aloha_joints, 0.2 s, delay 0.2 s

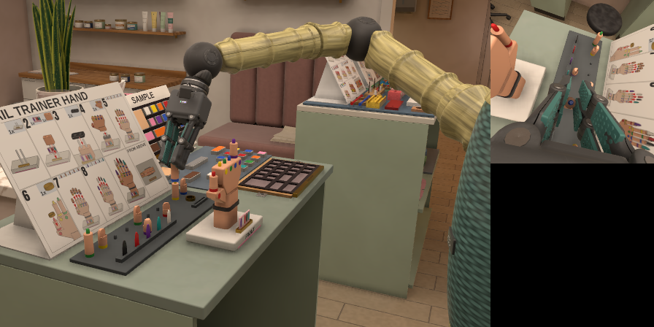R joints 121 49 64 104 -51 -54 -38, 754 -120 147, 11 57 -82, 98 -18 1, 15. Torso joints 509. Camera 367 899 481, 21 -93 -30, -97 -23 2
[2.115, 0.854, 1.123, 1.817, -0.883, -0.949, -0.659, 0.14, 0.509]

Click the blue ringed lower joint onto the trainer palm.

[2.237, 0.867, 1.157, 1.927, -0.852, -0.988, -0.524, 0.00, 0.509]
